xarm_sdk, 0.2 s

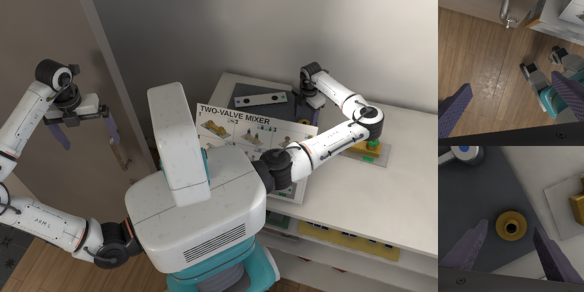R 361 -558 56, 0 0 -100, -98 -17 0, 74. L 330 190 444, 0 0 -100, -34 -94 0, 128. Base. Camera -458 91 1337, 55 -19 -81, -43 -90 -8
right.set_servo_cartesian([360.8, -558.0, 56.4, 179.9, -0.2, -80.0])
right.set_gripper_position(490)
left.set_servo_cartesian([330.0, 190.0, 443.7, 179.9, -0.3, -19.8])
left.set_gripper_position(850)
base.move(0.0, 0.0, 0.0)

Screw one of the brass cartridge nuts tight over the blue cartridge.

right.set_servo_cartesian([360.6, -557.9, 36.3, 180.1, -0.2, -79.9])
base.move(-0.1, 0.0, 0.0)
